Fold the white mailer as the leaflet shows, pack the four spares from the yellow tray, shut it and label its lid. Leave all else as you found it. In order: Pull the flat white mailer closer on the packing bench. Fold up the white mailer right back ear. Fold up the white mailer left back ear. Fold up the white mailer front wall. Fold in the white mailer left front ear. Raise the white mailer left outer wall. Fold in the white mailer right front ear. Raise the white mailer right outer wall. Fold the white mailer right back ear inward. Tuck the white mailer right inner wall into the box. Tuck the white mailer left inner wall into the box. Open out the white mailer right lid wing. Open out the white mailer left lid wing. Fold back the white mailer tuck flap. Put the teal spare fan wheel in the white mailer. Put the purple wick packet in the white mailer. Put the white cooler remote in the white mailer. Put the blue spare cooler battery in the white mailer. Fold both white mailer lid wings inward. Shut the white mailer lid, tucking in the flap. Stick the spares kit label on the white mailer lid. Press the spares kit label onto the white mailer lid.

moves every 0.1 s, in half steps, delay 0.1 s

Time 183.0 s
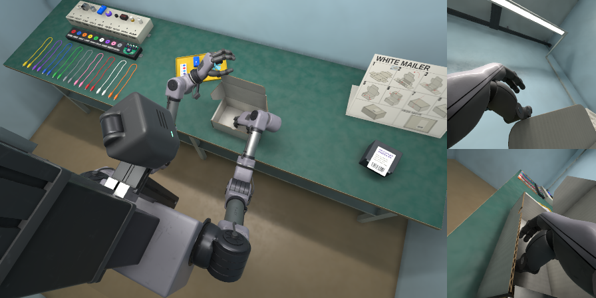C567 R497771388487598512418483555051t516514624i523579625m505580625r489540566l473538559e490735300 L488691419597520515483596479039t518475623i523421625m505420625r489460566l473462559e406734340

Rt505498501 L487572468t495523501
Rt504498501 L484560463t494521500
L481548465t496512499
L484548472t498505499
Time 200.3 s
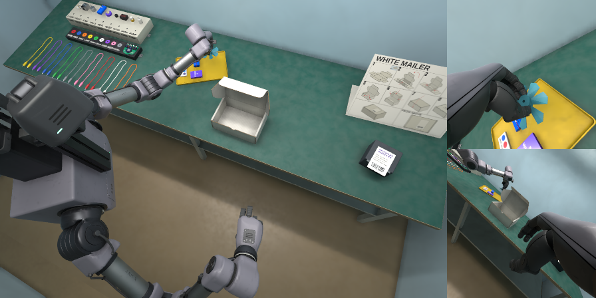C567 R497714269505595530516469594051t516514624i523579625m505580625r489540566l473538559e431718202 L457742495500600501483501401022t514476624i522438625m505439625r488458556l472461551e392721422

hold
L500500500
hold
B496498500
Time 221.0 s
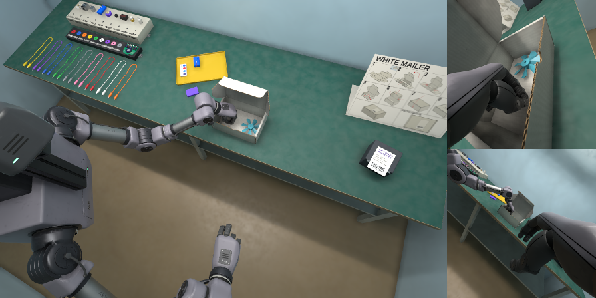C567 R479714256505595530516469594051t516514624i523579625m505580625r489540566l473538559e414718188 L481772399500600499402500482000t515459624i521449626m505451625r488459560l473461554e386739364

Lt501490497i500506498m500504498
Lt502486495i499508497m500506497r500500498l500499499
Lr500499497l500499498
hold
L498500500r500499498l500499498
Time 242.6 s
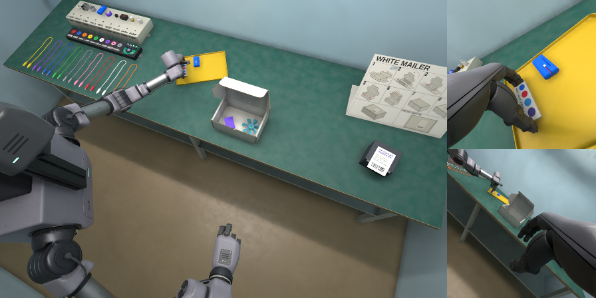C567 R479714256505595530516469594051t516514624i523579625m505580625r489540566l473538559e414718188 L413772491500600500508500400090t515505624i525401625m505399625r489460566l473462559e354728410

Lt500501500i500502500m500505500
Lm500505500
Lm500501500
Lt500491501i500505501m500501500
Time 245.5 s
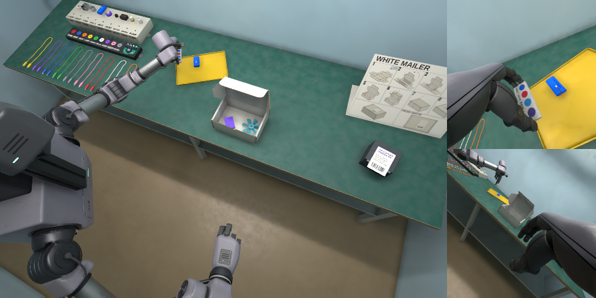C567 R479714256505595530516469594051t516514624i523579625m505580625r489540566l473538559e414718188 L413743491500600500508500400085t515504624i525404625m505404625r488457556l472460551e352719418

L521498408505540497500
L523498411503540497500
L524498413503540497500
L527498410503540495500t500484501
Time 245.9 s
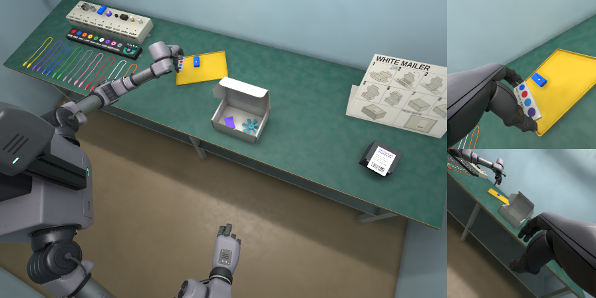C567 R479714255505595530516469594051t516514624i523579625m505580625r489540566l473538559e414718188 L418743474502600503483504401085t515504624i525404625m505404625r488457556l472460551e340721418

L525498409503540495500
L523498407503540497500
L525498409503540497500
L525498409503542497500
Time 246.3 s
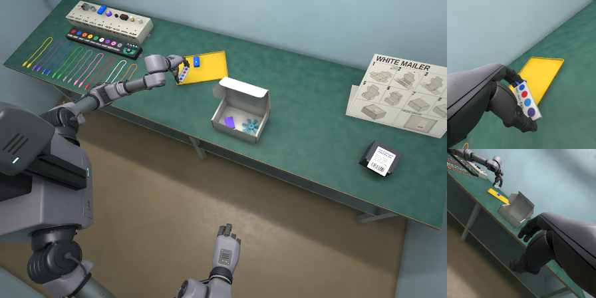C567 R479714256505595530516469594051t516514624i523579625m505580625r489540566l473538559e414718188 L423742456506600505456508410085t514504624i525404625m505404625r488457556l472460551e332723416

L525496411503540497500
L525498411503540495500
L525498411503540495500
L524498413503538497500
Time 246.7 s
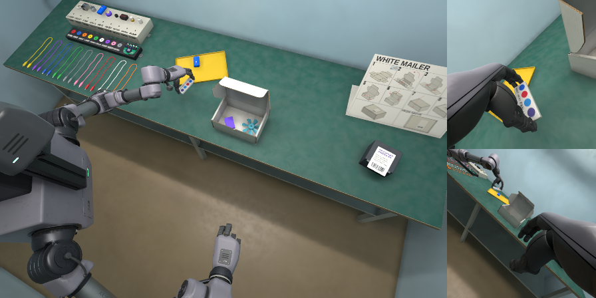C567 R479714256505595530516469594051t516514624i523579625m505580625r489540566l473538559e414718188 L428742437511599506432512427085t514504624i525404625m505404625r488457556l472460551e331730410

L524498413503538497500
L525498411503540497500
L525496409503540497500
L526496414503538497500
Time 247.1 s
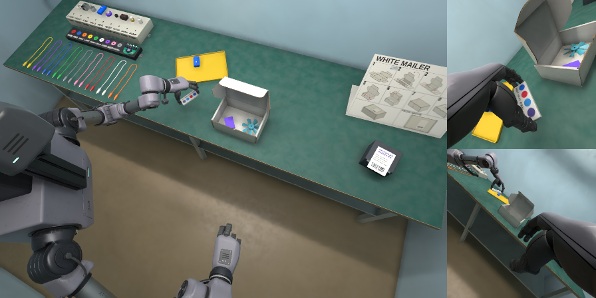C567 R479714256505595530516469594051t516514624i523579625m505580625r489540566l473538559e414718188 L433741419515599506415516450085t514504624i525404625m505404625r488457556l472460551e336740398

L531500419503538497500
L535502426503534497500
L546504441502528498500t502484502
L560506454502524500500
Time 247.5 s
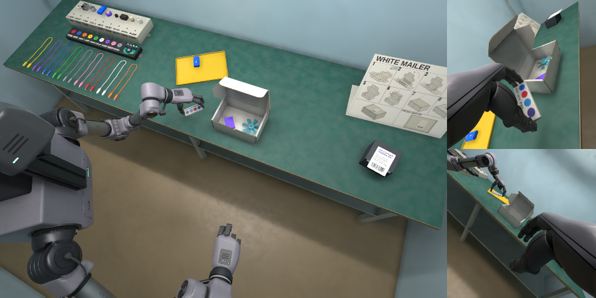C567 R479714256505595530516469594051t516514624i523579625m505580625r489540566l473538559e414718188 L440741401518598504405519474085t514504624i525404625m505404625r488457556l472460551e346749380

L572510471502518502500
L584512484500512502500
L597516498499506504500
L604520510501502504500
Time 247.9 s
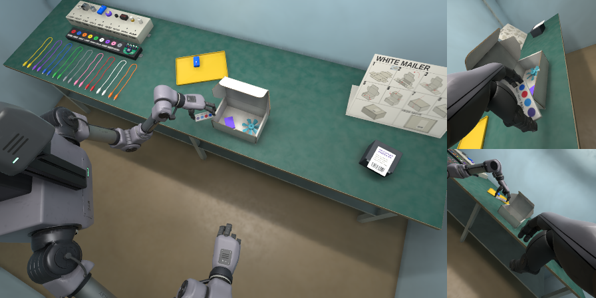C567 R479714256505595530516469594051t516514624i523579625m505580625r489540566l473538559e414718188 L455743394518598502402518488085t515504624i525404625m505404625r488457556l472460551e363749368

L604524514501500506500
L595534516500500508500
L569556514499498512500
L542578514498498516500
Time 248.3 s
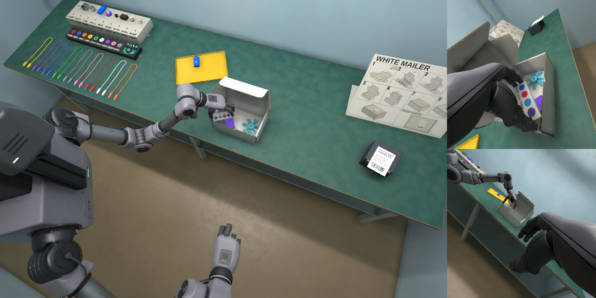C567 R479714256505595530516469594051t516514624i523579625m505580625r489540566l473538559e414718188 L476749396512599501401512489085t515504624i525404625m505404625r488457556l472460551e382742365

L519582508498498516500
L507574506499500514500
L501556504
L499540504
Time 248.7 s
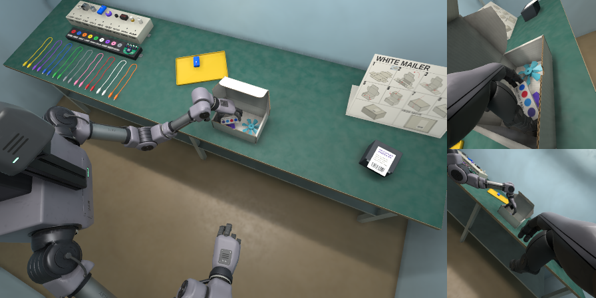C567 R479714256505595530516469594051t516514624i523579625m505580625r489540566l473538559e414718188 L481764398501600500401501489085t515504624i525404625m505404625r488457556l472460551e387739364

L498522502
hold
L500500500
hold
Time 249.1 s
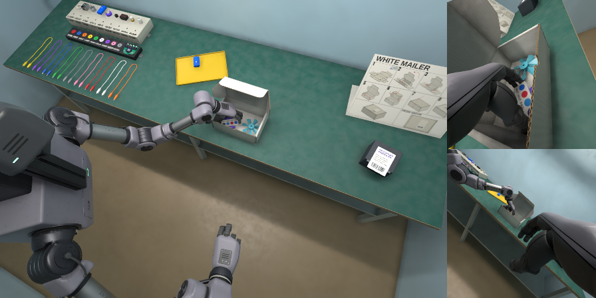C567 R479714256505595530516469594051t516514624i523579625m505580625r489540566l473538559e414718188 L481769398500600500401500489085t515504624i525404625m505404625r488457556l472460551e386739364

Lt501488502i500507501m500505501
Lt500496500i500502500m500502500
Lt500501500i500499500m500499500
hold
Li500499500m500499500
Lt500501500i500499500m500499500
Lt500502500i500497500m500497500
Lt500505499i500497501m500494500r500501503l500501502
Lt501503500m500495500r500503506l500501504
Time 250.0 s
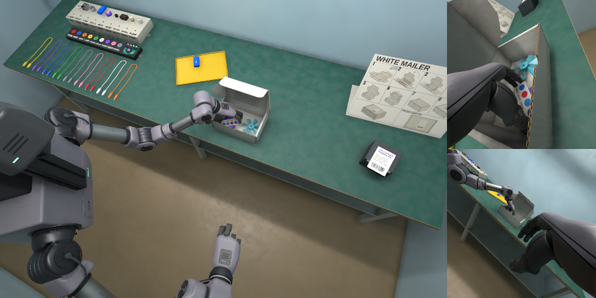C567 R479714256505595530516469594051t516514624i523579625m505580625r489540566l473538559e414718188 L481770398500600500401500489091t514507624i525401625m505401625r488457556l472460551e386739364

Li500497500r500503506l500501504
Lr500502506l500501505
Lt500499500r500500505l500501504
Ll500501503
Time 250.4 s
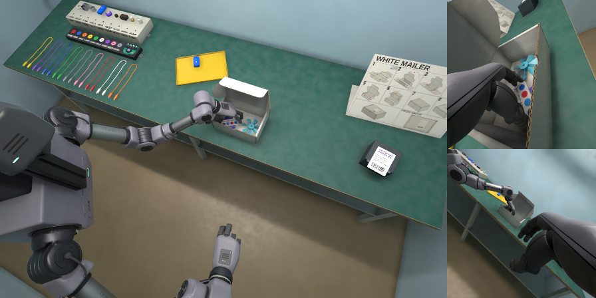C567 R479714256505595530516469594051t516514624i523579625m505580625r489540566l473538559e414718188 L481770398500600500401500489096t515510624i526397625m505397625r489460562l473461556e386739364

Lr500500502l500501502
L500494500
L498460498501500494500
L495424497501500486500
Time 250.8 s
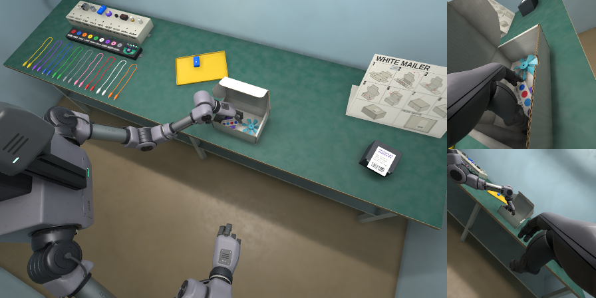C567 R479714256505595530516469594051t516514624i523579625m505580625r489540566l473538559e414718188 L481769398500600500401500489096t515510624i526397625m505397625r489460566l473462559e386739364

L487410495502500482500
L477416493502500484500
L457436490501500488500
L439454490500500492500
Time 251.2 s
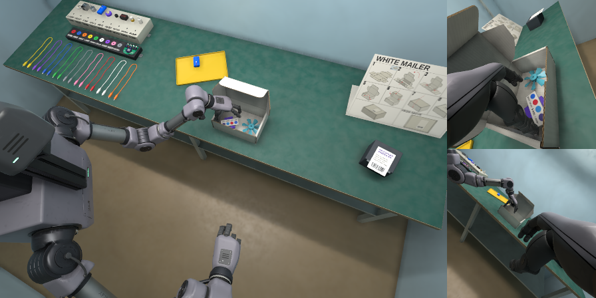C567 R479714256505595530516469594051t516514624i523579625m505580625r489540566l473538559e414718188 L479752397511599502401511489096t515510623i526397625m505397625r489460566l473462559e383741364

L418470489499500494500
L406478489501500496500
L403484486501500496500
L403484486499500496500
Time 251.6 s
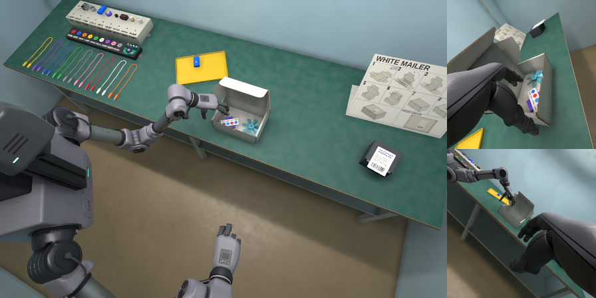C567 R479714256505595530516469594051t516514624i523579625m505580625r489540566l473538559e414718188 L463744395517598502402517489096t515510623i526397625m505397625r489460566l473462559e371747365

L402484488499500496500
L408486489
L443492491
hold
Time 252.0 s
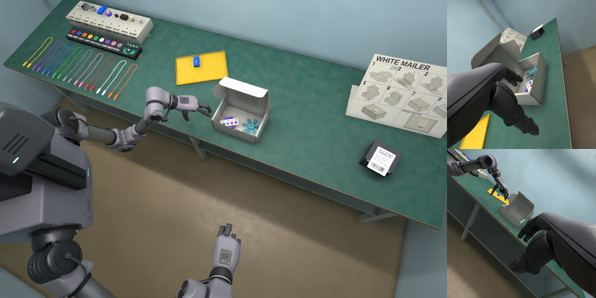C567 R479714256505595531516469594051t516514624i523579625m505580625r489540566l473538559e414718188 L443741392521598503403521489096t515510623i526397625m505397625r489460566l473462559e352751370

L500500500
hold
L500500502500500500500 B500501500
B502509500
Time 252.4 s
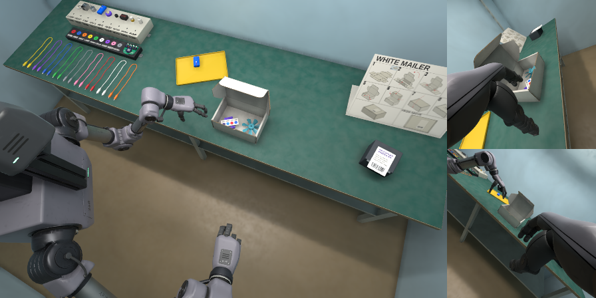C567 R479714256505595530516469594051t516514624i523579625m505580625r489540566l473538559e414718188 L441740391520598503403520489096t515510623i526397625m505397625r489460566l473462559e350751371

B506524500
B510539500
L500498510 B512546500
B511542500
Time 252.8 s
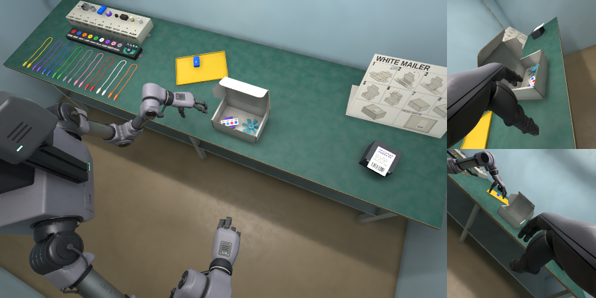C567 R479714264505595530516469594051t516514624i523579625m505580625r489540566l473538559e413718197 L441741400520598503403521489096t515510623i526397625m505397625r489460566l473462559e350752380

B508530500
B504513500
hold
hold
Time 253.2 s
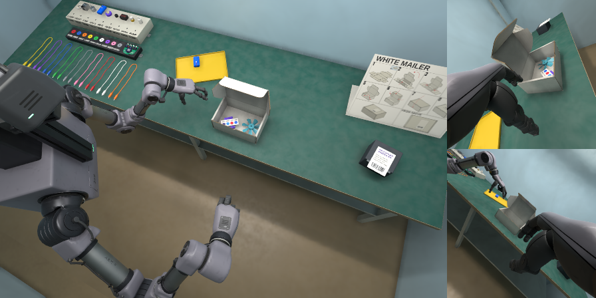C567 R479714279505595531516469594051t516514624i523579625m505580625r489540566l473538559e414718211 L441740415520598503403521489096t515510623i526397625m505397625r489460566l473462559e350751394

hold
hold
hold
hold
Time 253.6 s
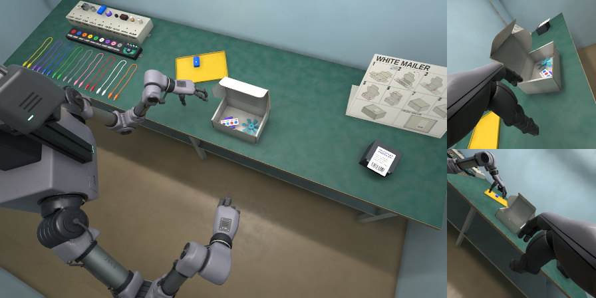C567 R479714278505595530516469594051t516514624i523579625m505580625r489540566l473538559e414718210 L441741414520598503403521489096t515510623i526397625m505397625r489460566l473462559e350752393

L494502542t500495501i500501500m500502500
L490504588t500492501i500505500m500505500
L484504615500502498500t500489501i499508500m500509500
L484504613t500489500i499509500m500510500
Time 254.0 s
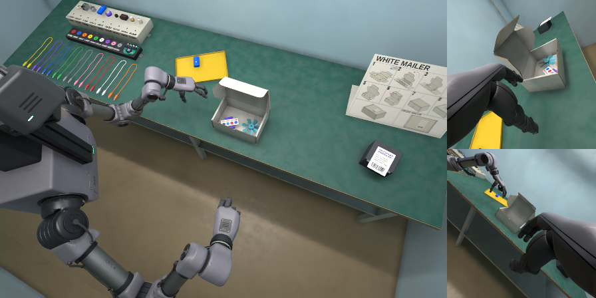C567 R480714277505595530516469594051t516514624i523579625m505580625r489540566l473538559e414718210 L440741422520598503403520489092t515506624i525399625m505399625r489460566l473462559e342746409

L488506606t500489500i499509500m500511500
L488506604t500489500i499510500m500511500
L487504608500502498500t500495500i499511500m500511500
L487504608t500495500i500505500m500505500
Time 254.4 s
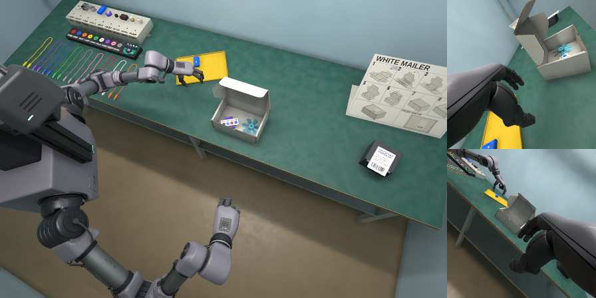C567 R479714278505595531516469594051t516514624i523579625m505580625r489540566l473538559e414718210 L437742445521598502403521490065t515492625i524411625m505412625r489460566l473462559e324719440

L487504610i500505500m500504500
L488504606498500498500t500497500i500501500m500501500
L488504606t500501500
L487506608500500498500t500499500i500501500m500502500
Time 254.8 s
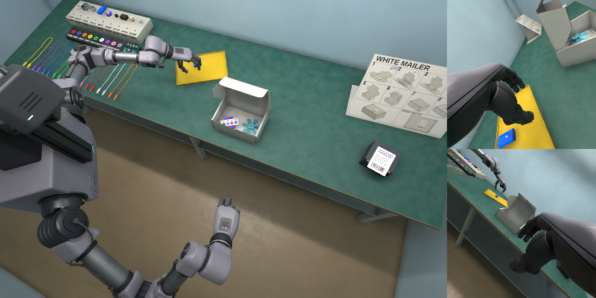C567 R479714278505595531516469594051t516514624i523579625m505580625r489540566l473538559e414718210 L435743467522598502403522491054t515487625i524418625m505419625r489460566l473462559e320696451

L487506608502500498500t499500500m500501500
L487506608
L488504606500502498500
L488504604
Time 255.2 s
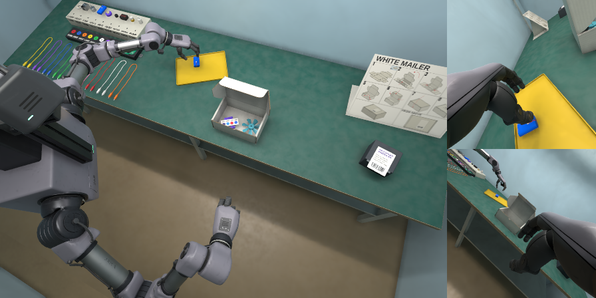C567 R479714278505595530516469594051t516514624i523579625m505580625r489540566l473538559e414718210 L432744490523597502403523491053t515487625i524419625m505420625r489460566l473462559e325698451

L487506608
L490506598502500500500
L495506558
L497504520
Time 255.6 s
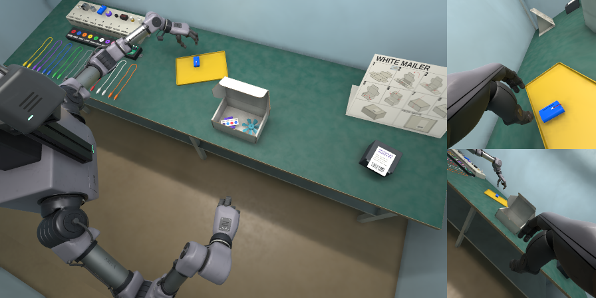C567 R479714278505595530516469594051t516514624i523579625m505580625r489540566l473538559e414718210 L429745512525597501403525492053t515487625i524419625m505420625r489460566l473462559e342704450

hold
hold
L509530479501500515500
L516562457498500528500
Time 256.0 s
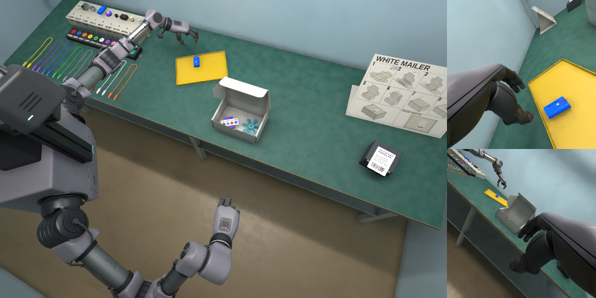C567 R479714278505595530516469594051t516514624i523579625m505580625r489540566l473538559e414718210 L429746514524597502403524492053t515487625i524419625m505420625r489460566l473462559e345704450

L521580445497500532500
L519578455500500529500
L510570474500500518500
L505562489500500510500
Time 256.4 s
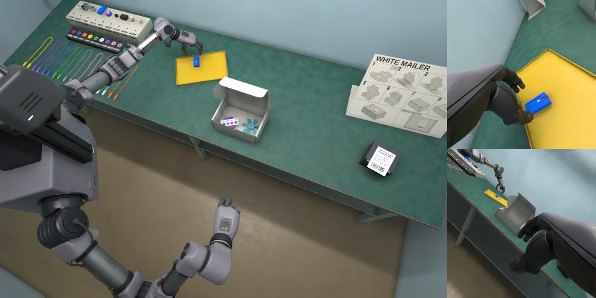C567 R479714278505595530516469594051t516514624i523579625m505580625r489540566l473538559e414718210 L432760505504600500400504492053t515487625i524419625m505420625r489460566l473462559e353713444

L501550496
L500536498
L500518500
hold
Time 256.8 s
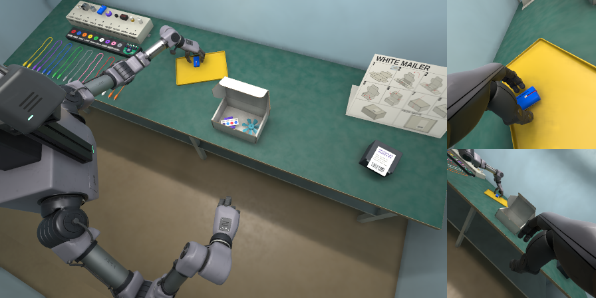C567 R479714278505595530516469594051t516514624i523579625m505580625r489540566l473538559e414718210 L432771503500600500400500492053t515487625i524419625m505420625r489460566l473462559e358716441

L500500502
hold
Lt500499500i500502500m500502500
Lt500495500i500505500m500505500
Lm500505500
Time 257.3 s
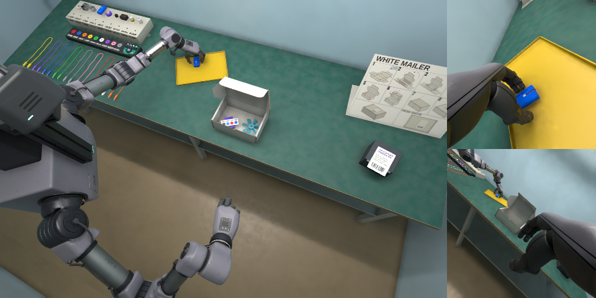C567 R479714278505595530516469594051t516514624i523579625m505580625r489540566l473538559e414718210 L432772504500600500400500492051t515487625i523420625m505421625r489460566l473462559e359716441

Lt500495500i500505500m500505500
Lt500496500i500505500m500505500
Lt500496500i500505500m500505500
Lt500496500i500505500m500505500
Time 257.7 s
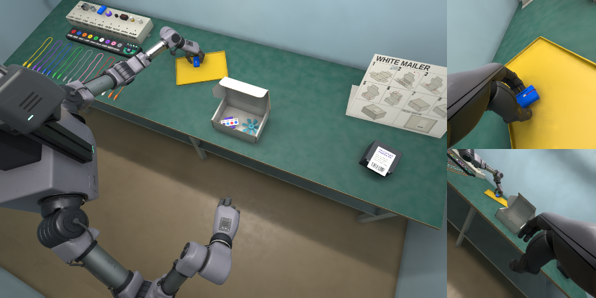C567 R479714278505595530516469594051t516514624i523579625m505580625r489540566l473538559e414718210 L432772504500600500400500492039t515481625i523427625m505427625r489460566l473462559e359716441

Lt500495500i499505500m500505500
Lt501500500i499505500m500501500
Lt501496499i500502499m500502499
Lt501489498i500503499m500504498r500500498l500500498
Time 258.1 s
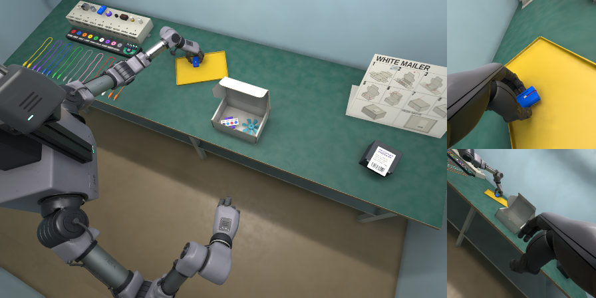C567 R479714278505595530516469594051t516514624i523579625m505580625r489540566l473538559e414718210 L432772504500600500400500492035t515480625i522431626m505430626r489460566l473462559e359716441

Lt501483496i500505498m500506497r500500497
Li500507499m500506498l500500497
Li499508498m500507498r500500497
Lt501486497r500500497l500500498
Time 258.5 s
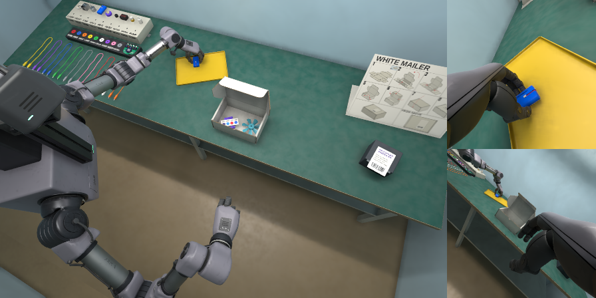C567 R479714278505595530516469594051t516514624i523579625m505580625r489540566l473538559e414718210 L432772504500600500400500492032t515477624i523430625m505430625r489460563l473462557e359716441

Lm500508498l500500498
Lr500500497l500500498
hold
Lr500499497l500499498
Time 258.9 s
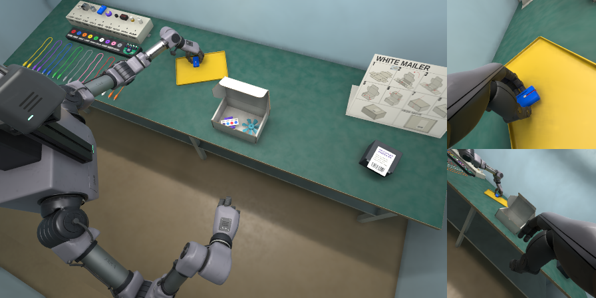C567 R479714278505595530516469594051t516514624i523579625m505580625r489540566l473538559e414718210 L432772504500600500400500492032t515478624i523430625m505431625r489460560l473462554e359716441

hold
L500496500
L500476500r500499499l500499498
L500450500
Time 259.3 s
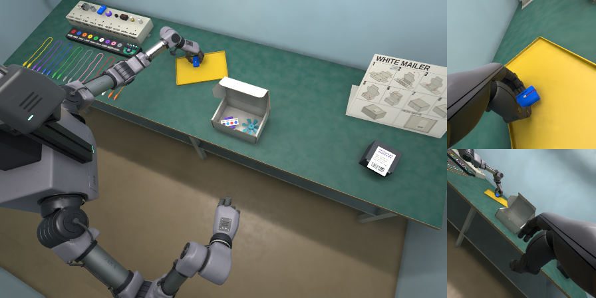C567 R479714278505595530516469594051t516514624i523579625m505580625r489540566l473538559e414718210 L432771504500600500400500492032t515478624i523430625m505431625r488459557l473462553e358716441

L500420502
L500404502r500499499l500499499
L502392500
L502398500
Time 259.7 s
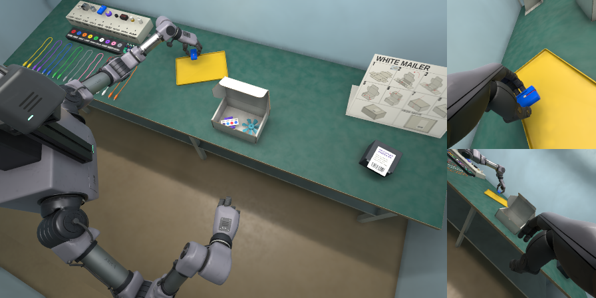C567 R479714278505595530516469594051t516514624i523579625m505580625r489540566l473538559e414718210 L432754504500600500400500492032t515478624i523430625m505431625r488458556l472460551e354713444

L500434500
L500476500
hold
hold
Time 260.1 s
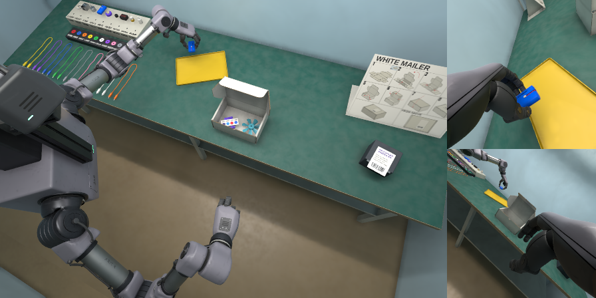C567 R479714278505595530516469594051t516514624i523579625m505580625r489540566l473538559e414718210 L432743504500600500400500492032t515478624i523430625m505431625r488457556l472460550e352708447

L500500500
hold
B497496500
B489487500
